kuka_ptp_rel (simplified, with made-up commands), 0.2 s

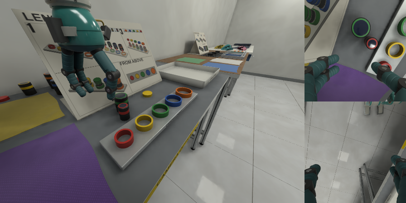R joints 82 83 -38 115 104 -108 -35, 412 -295 255, 1 0 -100, 0 100 0, 126, tips 0 -75 146, 12 74 147, -12 74 147. L joints 85 81 -69 135 -91 82 -17, 352 228 100, 0 0 -100, -1 -100 0, 59, tips 0 39 145, 12 -38 147, -12 -38 147. Torso joints 446. Base. Head 20 32. Camera 189 31 209, 80 29 -53, 34 -94 0

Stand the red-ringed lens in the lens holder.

L: PTP_REL {A1 0.32, A2 -1.64, A3 0.08, A4 -1.17, A5 -0.08, A6 0.66, A7 5.66}
L: GRIP(59.9)
